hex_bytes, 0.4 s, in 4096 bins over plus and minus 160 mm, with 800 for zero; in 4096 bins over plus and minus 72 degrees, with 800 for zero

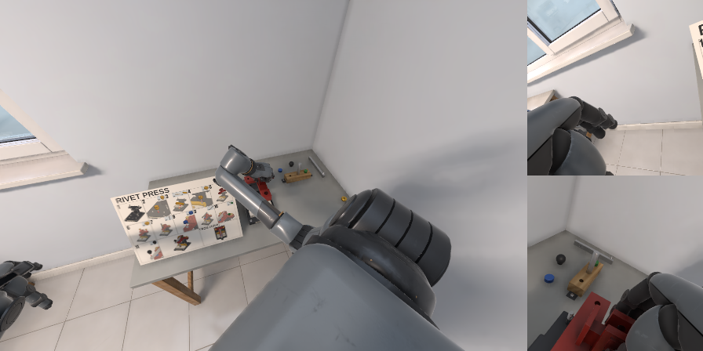R -11 575 523, -5 98 20, 96 -1 29, 22, tips 17 28 123, 25 67 125, 6 67 125, -14 43 56. L -545 491 96, 1 100 1, 82 0 -58, 96, tips 17 13 122, 29 -106 123, 6 -107 125, -18 -107 121. Base. Head -44 47. Camera 1548, 0 73 69, 100 0 0

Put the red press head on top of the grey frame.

92672086B8077FE805EDC800800800800800800800800800800800800800800800800800800000800800800800800800800800800800800800800800800800800
